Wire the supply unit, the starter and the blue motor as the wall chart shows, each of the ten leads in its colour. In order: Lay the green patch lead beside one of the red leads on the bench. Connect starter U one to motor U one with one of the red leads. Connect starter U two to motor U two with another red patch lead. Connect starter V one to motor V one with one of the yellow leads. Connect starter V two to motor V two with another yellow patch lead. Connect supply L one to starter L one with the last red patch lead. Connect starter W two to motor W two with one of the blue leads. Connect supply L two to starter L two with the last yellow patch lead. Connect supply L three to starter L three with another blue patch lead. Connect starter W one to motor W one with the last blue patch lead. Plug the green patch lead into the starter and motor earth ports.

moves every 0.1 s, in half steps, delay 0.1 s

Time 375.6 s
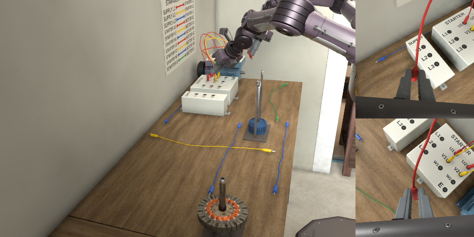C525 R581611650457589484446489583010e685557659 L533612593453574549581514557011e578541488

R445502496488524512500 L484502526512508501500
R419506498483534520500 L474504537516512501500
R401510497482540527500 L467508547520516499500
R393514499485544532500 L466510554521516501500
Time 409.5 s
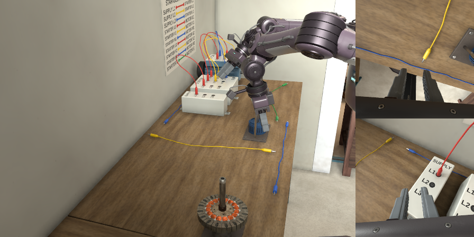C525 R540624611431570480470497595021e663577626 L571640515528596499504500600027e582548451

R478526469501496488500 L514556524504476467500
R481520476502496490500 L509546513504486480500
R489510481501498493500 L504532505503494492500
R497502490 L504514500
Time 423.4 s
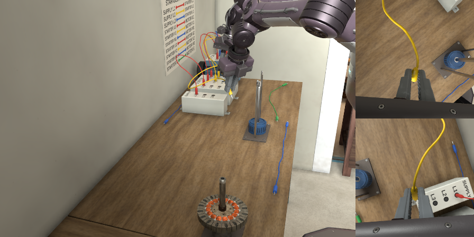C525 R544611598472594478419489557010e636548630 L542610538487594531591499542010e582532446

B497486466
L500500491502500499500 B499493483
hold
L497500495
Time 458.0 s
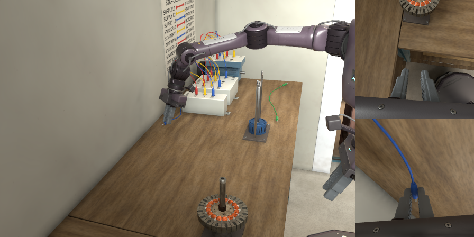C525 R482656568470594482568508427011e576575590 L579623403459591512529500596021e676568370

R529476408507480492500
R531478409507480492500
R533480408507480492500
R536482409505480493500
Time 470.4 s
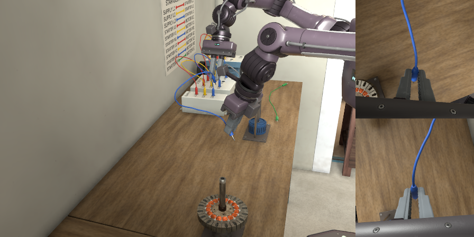C525 R529599535478591463412498547011e597547609 L532614467470591528569500572011e613546404

R505476488487510506500 L490484503509490509500
R504490494 L496492500504496505500
R504496498498502501500
hold
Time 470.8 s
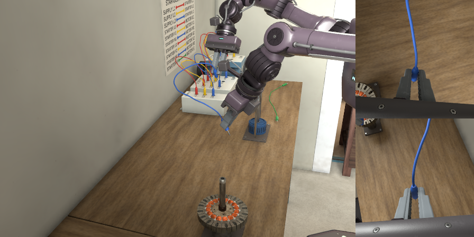C525 R530594533473587458415499553011e601551613 L530611467463588531564500577011e615547400

hold
hold
hold
B499498498
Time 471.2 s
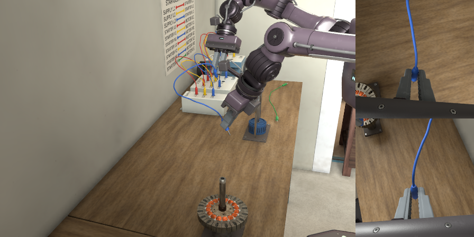C525 R530594533472586458416499554011e601551613 L530611467463588531564500577011e615547400

B498492492
B495483483
L504498507 B491473473
B488465464
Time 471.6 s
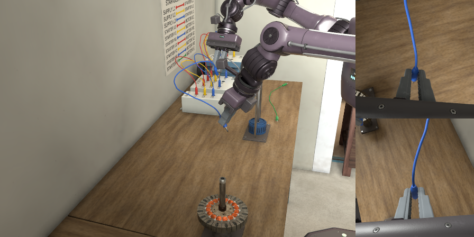C525 R531594542471587460418498557011e604551618 L529611476464587533566499575011e613547405

B486458457
B484452451
B482447446
B481444443
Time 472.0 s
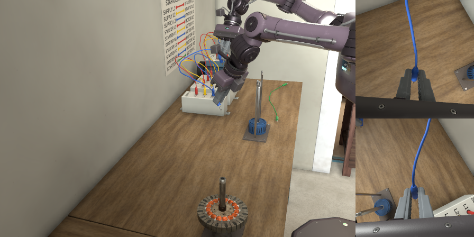C525 R538594577466586463425499566011e622551645 L529611512468588536575499566011e603547432

B479442440
B479442439
R505498497 B479442440
L503496496501498502500 B480444442
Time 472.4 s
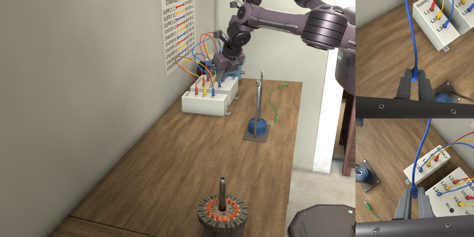C525 R557594627460586469438499578011e652551678 L536611564475588541586499552011e595547472

B481447445
B484452450
L502500495 B486458457
B488464464
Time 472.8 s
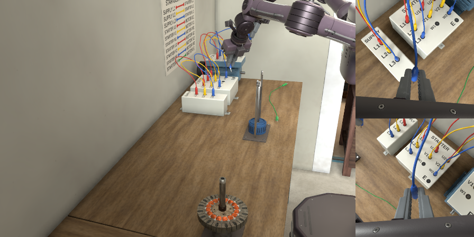C525 R586594673455586477453499588011e684551704 L553610616482587545593500536011e594547510

B491472472
B494481480
R499498494502500499500 B497490489
hold
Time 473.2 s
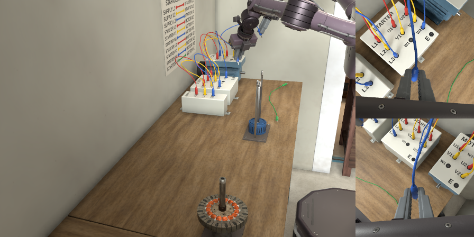C525 R601594691453586481460499592011e703551715 L564611636486587546596500529011e596547530

hold
hold
hold
hold
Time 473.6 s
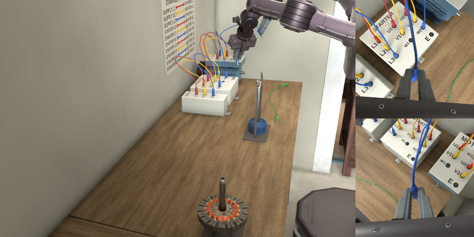C525 R600594690454587482460498592011e704550716 L563611635486587547596500529011e596548531

hold
hold
hold
hold
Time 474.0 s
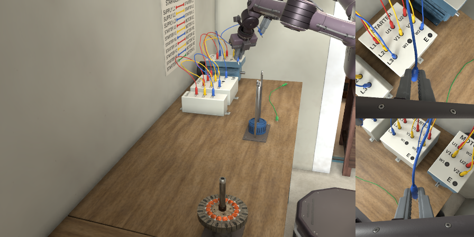C525 R601594691454587481460499592011e704551716 L564611636486587547596500528011e596547532

hold
hold
hold
hold
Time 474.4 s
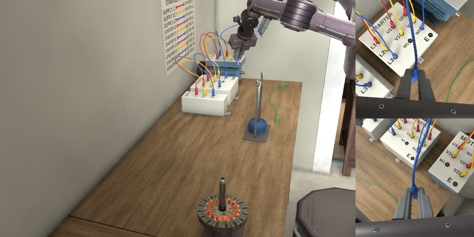C525 R600594690454587481460499592011e704551716 L563611636486587547596500529011e596547532

R492500502498506505500 L498500505505494502500
R480502510496512511500 L494502516511488504500
R460508522494524519500 L486506531520476508500
R440514532491534527500 L481508547529466515500
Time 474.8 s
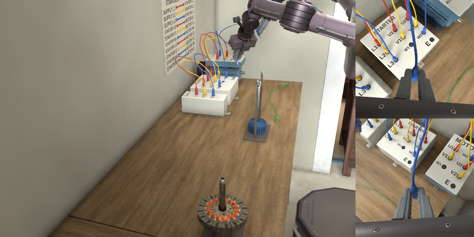C525 R598595692450585482464499593011e705552716 L563611638483585549594500533011e595549531

R427524538493540535500 L477518558536458518500
R421532543494544538500 L474526564537456522500
R416548543497544539500 L470544566535456525500
R420562541500540536500e463518502 L468558562528458526500
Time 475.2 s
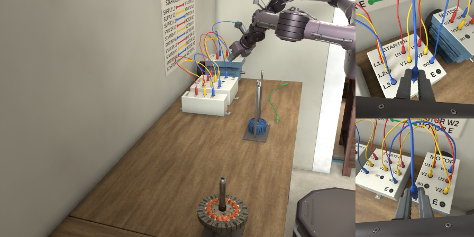C525 R580601702426567498497500600011e706559718 L557616652453566559579500562011e593557535

R437570531502530526500 L474566546521470521500
R460564518503518519500 L483562528513482514500
R479548503503510510500 L490546512506490508500
R493528499 L497530504
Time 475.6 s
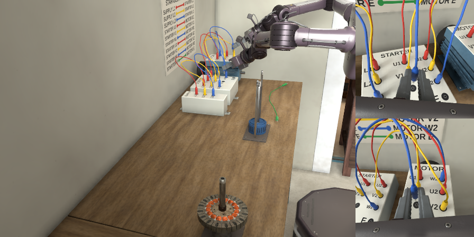C525 R568617708417554514516500599011e699563719 L551631662434551555565500576011e591568548

R498512496 L502514499
hold
hold
hold
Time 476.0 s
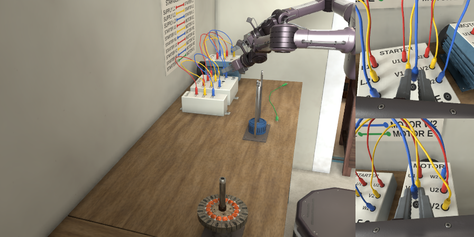C525 R567619708417553515517500598011e697564719 L551633662433550555564500577011e591570550

L501498497
hold
hold
R503498496 L501498497
R503504496 L501504497
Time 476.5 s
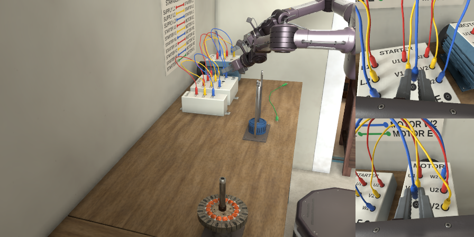C525 R567619708417553515517500599011e697564719 L551633662433550555564500577011e591570550

R501510497 L499512498e503500510
R499514498 L499516498
R501518497499500498500 L499516498
R501518497 L501518497
